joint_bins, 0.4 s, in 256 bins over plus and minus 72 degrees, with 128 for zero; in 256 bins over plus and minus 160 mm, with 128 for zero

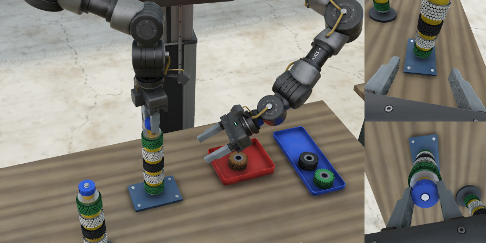R joints 101 18 -112 98 -70 8 65, 528 -143 1033, 0 0 -100, 97 24 0, 35. L joints 71 27 -116 85 -2 18 -118, 523 4 917, 2 -87 -49, -100 -2 0, 74. Torso joints 845. Camera 1532 -260 1890, -75 15 -64, 19 98 1

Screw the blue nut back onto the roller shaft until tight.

129 128 127 129 129 128 210 3 128 128 128 129 128 128 128 173 127
